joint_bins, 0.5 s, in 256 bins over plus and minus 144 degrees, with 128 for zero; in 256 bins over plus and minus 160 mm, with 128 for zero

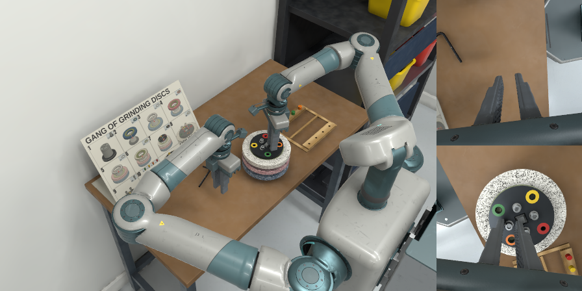R joints 106 50 -98 127 -79 88 -160, 479 -229 133, 0 0 -100, 82 -57 0, 19. L joints 96 23 -83 115 98 -96 -1, 493 39 147, 0 0 -100, -100 7 0, 22. Torso joints 660. Base. Camera -75 694 1275, 45 -51 -73, -77 -64 -2

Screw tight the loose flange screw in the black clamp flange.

128 128 128 128 128 128 128 1 128 128 128 128 128 128 128 43 128 128 128 128
